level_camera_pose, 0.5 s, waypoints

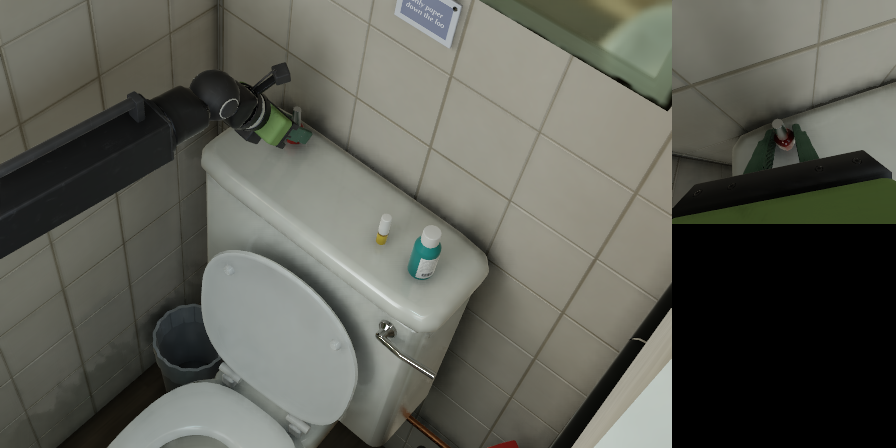R 49 1072 1017, 50 73 48, 69 0 -72, 30. Camera 2000, 9 79 61, 99 -11 0
R512768504550573548569500428030

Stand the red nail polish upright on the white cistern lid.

R512762505556563554569500428000
